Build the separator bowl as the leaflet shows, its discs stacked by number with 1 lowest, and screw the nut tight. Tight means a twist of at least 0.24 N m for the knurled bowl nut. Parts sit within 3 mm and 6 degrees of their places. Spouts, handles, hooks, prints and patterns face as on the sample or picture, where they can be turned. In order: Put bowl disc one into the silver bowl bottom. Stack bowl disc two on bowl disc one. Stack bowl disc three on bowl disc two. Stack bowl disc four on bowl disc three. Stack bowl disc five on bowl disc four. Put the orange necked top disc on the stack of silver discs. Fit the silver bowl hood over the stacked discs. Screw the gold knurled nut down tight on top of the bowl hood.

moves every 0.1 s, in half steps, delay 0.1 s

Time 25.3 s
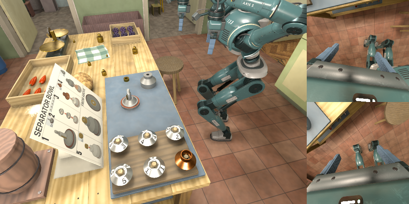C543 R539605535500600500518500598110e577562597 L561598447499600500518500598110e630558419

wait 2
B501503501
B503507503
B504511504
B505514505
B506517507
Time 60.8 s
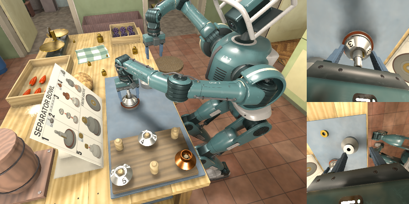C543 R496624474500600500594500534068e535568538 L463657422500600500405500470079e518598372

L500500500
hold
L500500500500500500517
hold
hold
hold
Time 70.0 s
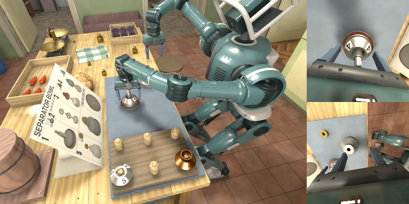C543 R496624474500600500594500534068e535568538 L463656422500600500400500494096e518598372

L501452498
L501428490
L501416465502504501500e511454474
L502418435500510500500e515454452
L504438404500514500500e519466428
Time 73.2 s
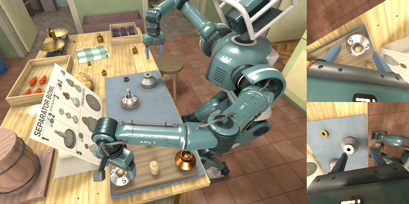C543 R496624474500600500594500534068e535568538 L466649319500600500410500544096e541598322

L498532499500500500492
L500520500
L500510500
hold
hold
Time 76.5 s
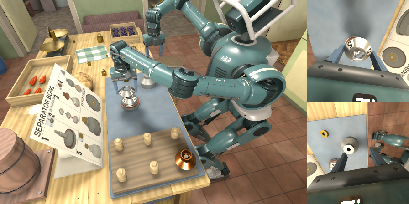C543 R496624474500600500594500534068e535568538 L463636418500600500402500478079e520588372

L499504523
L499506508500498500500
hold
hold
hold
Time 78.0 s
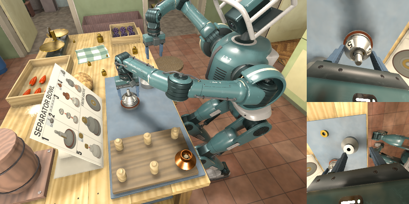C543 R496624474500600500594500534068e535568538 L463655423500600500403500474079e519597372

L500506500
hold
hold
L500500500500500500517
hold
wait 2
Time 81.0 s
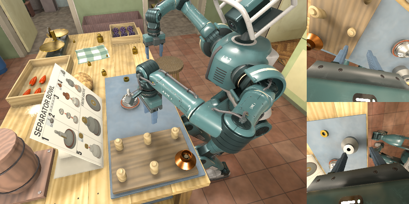C543 R496624474500600500594500534068e535568538 L495633363499600500467499594057e553593313

L559502395499578497500
L552502403499576497500
L546504416499570497500
L532512441499552497500
L519522466499534497500
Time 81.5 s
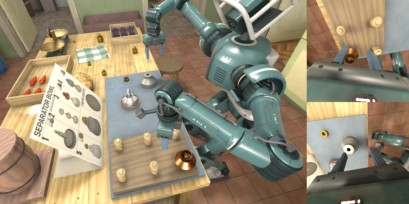C543 R496624474500600500594500534068e535568538 L509633338499600500533500594057e573599302

L507522485500518500500e518500495
L502516494e511496497
L500508500e503502499
hold
hold
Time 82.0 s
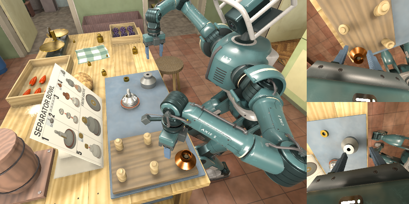C543 R496624474500600500594500534068e535568538 L511638335500600500543500590057e576600302

hold
L511500499
L525500495
L547500492
L562502491
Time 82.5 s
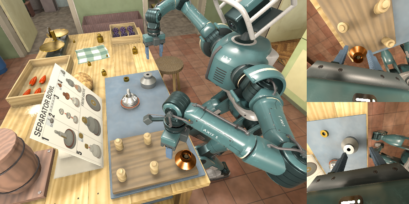C543 R496624474500600500594500534068e535568538 L514638335499600500543500590057e581601300

L553508492
L535518495
L516532497
L505542497501500498492
L501534498
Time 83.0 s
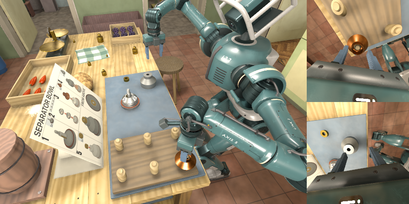C543 R496624474500600500594500534068e535568538 L525643333499600500543500590057e590604299

L500520500
hold
hold
L500500500500500500487
hold
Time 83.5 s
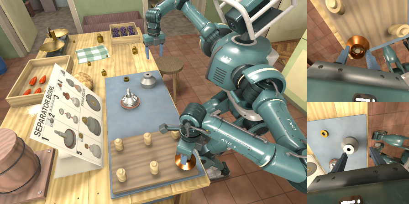C543 R496624474500600500594500534068e535568538 L525646333500600500543500590044e590604299

hold
hold
hold
hold
L500490500
L500478500
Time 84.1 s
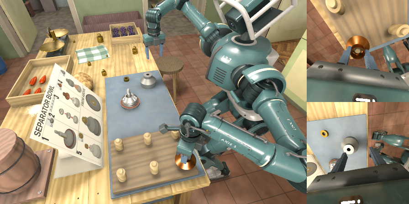C543 R496624474500600500594500534068e535568538 L525646333500600500543500590040e590604299

L496454505500498500500
L491434514500494500500
L476434536499490502500
L457452562497488501500e425464516
L439474583498488499500
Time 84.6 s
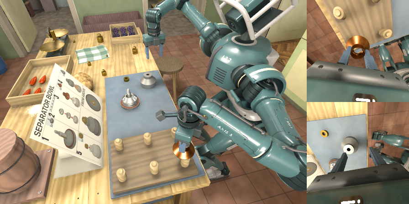C543 R496624474500600500594500534068e535568538 L520632341499600500537500593040e579599301

L431490597500486500500
L428500605502486501500
L428500605501486503500
L426500604501486503500
L426500606499486502500e406476575
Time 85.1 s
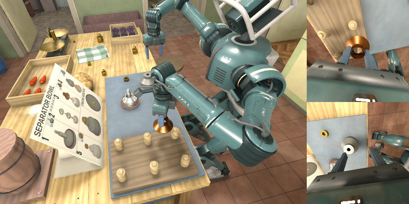C543 R496624474500600500594500534068e535568538 L501631368500600500525500597040e551592315

L426500604500486500500e411476585
L426498604501488503500e420482590
L429500603501488503500e427490596
L428502605501486503500e435490603
L426500604499486502500
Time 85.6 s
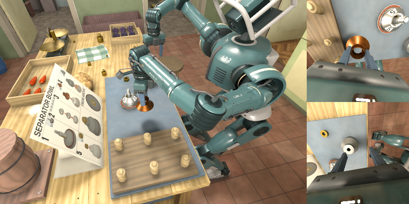C543 R496624474500600500594500534068e535568538 L481631396500600500513500599040e530587340

L427500602499486502500
L431500597501486503500
L438500587501488503500
L454500565501490503500
L468500540500494500500
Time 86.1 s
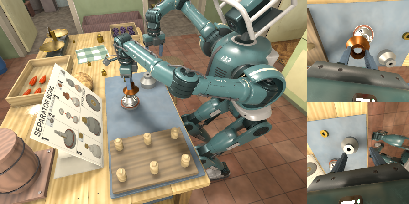C543 R496624474500600500594500534068e535568538 L465631420500600500501500600040e520588371

L482504517
L492508506
hold
hold
hold
L501510498
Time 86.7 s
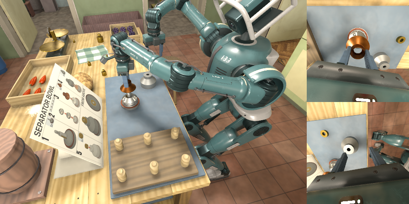C543 R496624474500600500594500534068e535568538 L463632423500600500500500600040e520589376

L501522498
L499538497e500510487
L498548499e497516489
L498546499
L500540500
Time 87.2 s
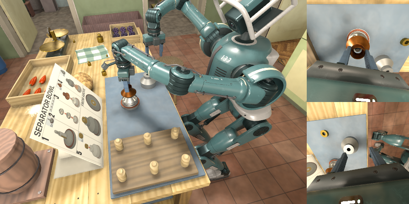C543 R496624474500600500594500534068e535568538 L462641423500600500500500600040e519592374

L500534500
L500528500
L500522500
L500514500
hold
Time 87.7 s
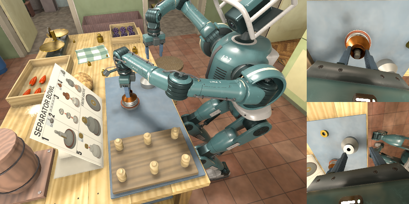C543 R496624474500600500594500534068e535568538 L462648423500600500500500600040e519596373

hold
L500502500500502500517
hold
hold
hold
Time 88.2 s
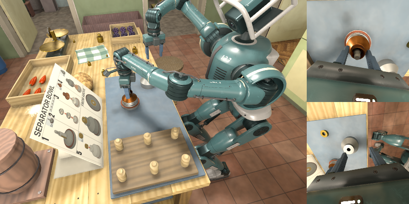C543 R496624474500600500594500534068e535568538 L463648423500600500501500600057e519596373

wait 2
L500490500
L500478500
L505452497
R500502500 L512430489
R492510491 L530426466e515454452
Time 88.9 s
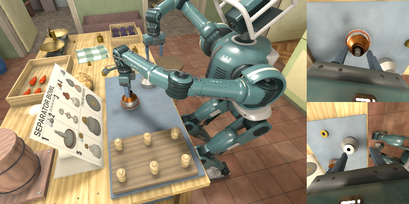C543 R496624474500600500594500534068e535568538 L463641422500600500501500600057e519592372

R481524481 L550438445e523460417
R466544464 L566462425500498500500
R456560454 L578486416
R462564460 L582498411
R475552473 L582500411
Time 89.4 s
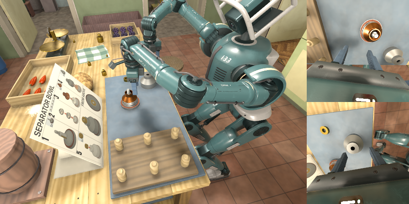C543 R489635466500600500594500535068e526571529 L479630405499600500500500600057e528587344

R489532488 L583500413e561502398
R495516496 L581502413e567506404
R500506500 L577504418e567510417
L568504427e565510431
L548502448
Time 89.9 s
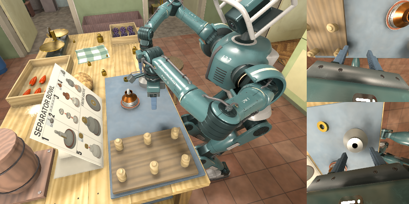C543 R487641464500600500594500534068e524573528 L500630382499600500500500600057e545588321

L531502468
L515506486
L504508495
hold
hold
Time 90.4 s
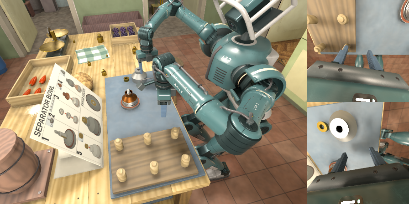C543 R487641464500600500594500534068e524573528 L505631376500600500500500600057e549590317

hold
R492500506
R478498516e501498503
R455498536e502504507
R435498550
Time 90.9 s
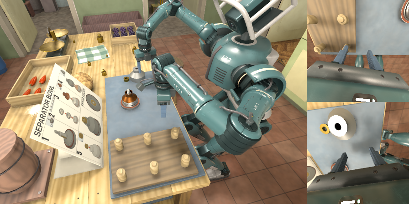C543 R482641468500600500594500534068e524573528 L505631376500600500500500600057e549590317

R429502557
R433500550
R455500534
R475500517
hold
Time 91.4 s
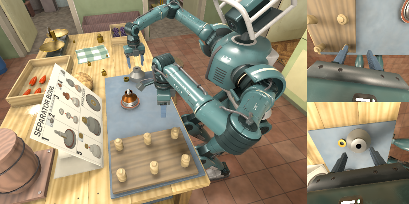C543 R468641479500600500594500534068e522577529 L505631376500600500500500600057e549590317

hold
hold
R501508509
R503518518
R503534516
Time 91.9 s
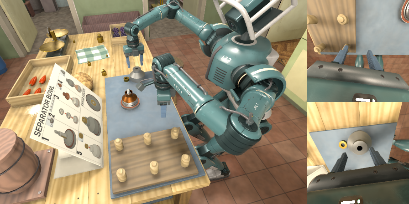C543 R468643481500600500594500534068e523578531 L505631376500600500500500600057e549590317

R500542506500500500492
R500534500e496506499
R500520500
hold
R500502500
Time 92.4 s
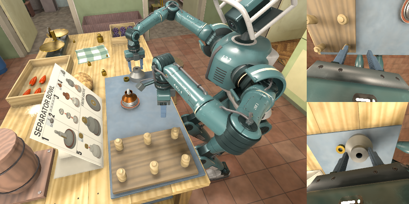C543 R468650481500600500594500535060e522580531 L505631376500600500500500600057e549590317

R500500500500500500484
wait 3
R500500500500500500493
hold
hold
R500490500
R499478497
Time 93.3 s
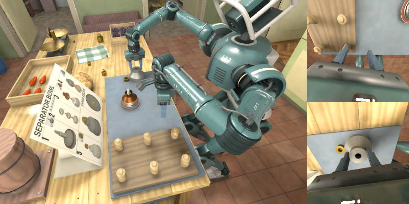C543 R468650481500600500594500535050e522580531 L505631376500600500500500600057e549590317

R497450489
R498426474
R496408442
R492406409e482456425
R491418386e476460404
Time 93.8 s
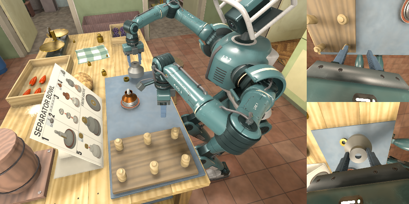C543 R467633473500600500594500535050e520573522 L505631376500600500500500600057e549590317

R490436377e476472393
R488462374e475488389
R488484376e478502388
R488498381e483512389
R488500393e490516394
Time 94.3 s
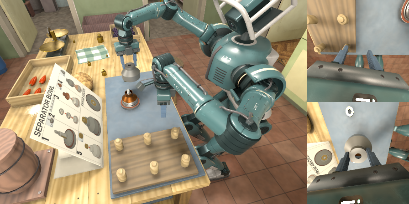C543 R464621440500600500594499535050e514570491 L505631376500600500500500600057e549590317

R492500420e497516419
R496500448e501514446
R497502476e500508473
R498504493e499504491
R498504499e499502502
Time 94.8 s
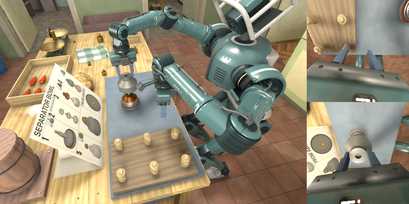C543 R462622424500600500594500534050e514573478 L505631376500600500500500600057e549590317

Re500500500
hold
hold
R501504498
R501514496
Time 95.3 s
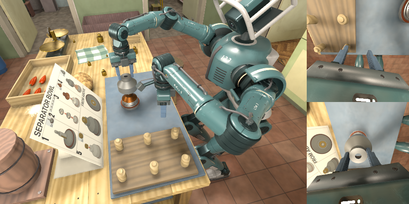C543 R462622424500600500594500534050e514573478 L505631376500600500500500600057e549590317

R501534496
R501548498498500499500
R500554500
R500552500
R501542498
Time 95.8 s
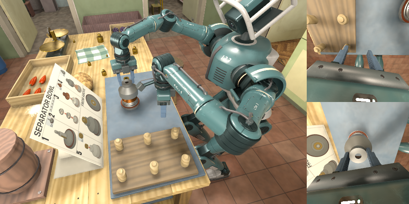C543 R462634423500600500594500535050e511578480 L505631376500600500500500600057e549590317

R500532500
R500516500
R500508500e501498498
hold
hold
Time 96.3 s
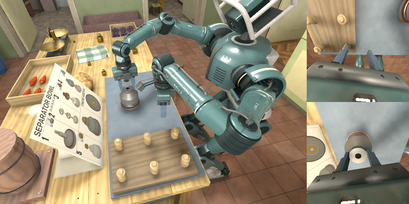C543 R462640423500600500594500534050e510580480 L505631376500600500500500600057e549589317

hold
R502504501
R501512503
R501518503
R499518502
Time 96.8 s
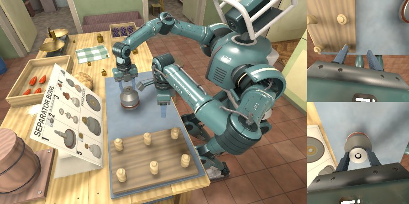C543 R462643423500600500594500535050e510581481 L505631376500600500500500600057e549590317

R500514500
R500510500
R500506500
hold
hold
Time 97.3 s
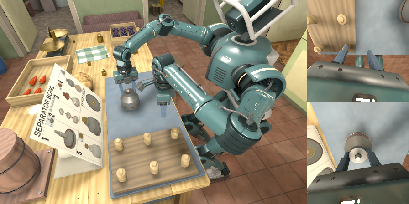C543 R462645423500600500594500535050e510582481 L505631376500600500500500600057e549589317

R500500500500500500517
hold
hold
hold
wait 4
R500492500
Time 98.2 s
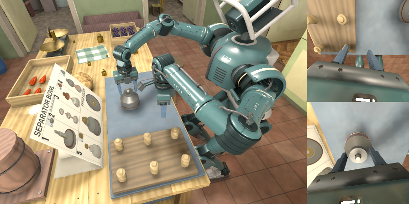C543 R462645423500600500594500535067e510582481 L505631376500600500500500600057e549590317

R499478502500498500500
R499454508500492500500
R497440516500480500484
R492450531500460500500e508478520
R489470547502442501500
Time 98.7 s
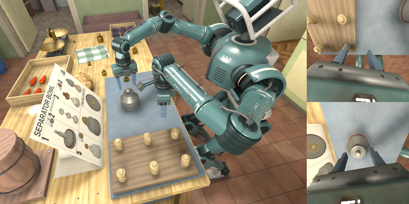C543 R461635427500600500587500549056e511578484 L505631376500600500500500600057e549590317

R488486557502430501500 L500500500
R487496561500422500500
R486502563500420500500e498506552
R486502563500422500500e501504549
R486500563500422500500e502506545
